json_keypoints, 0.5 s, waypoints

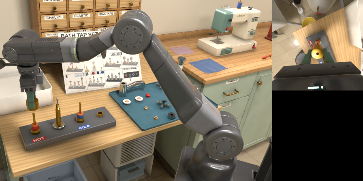R 722 57 178, 0 0 -100, 50 -86 0, 40. Camera 158 769 760, 22 -83 -51, -95 -30 9
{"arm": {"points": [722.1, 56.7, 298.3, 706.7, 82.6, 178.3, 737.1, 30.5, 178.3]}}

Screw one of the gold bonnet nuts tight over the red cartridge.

{"arm": {"points": [722.4, 55.9, 258.8, 709.6, 77.6, 138.8, 735.0, 34.1, 138.8]}}
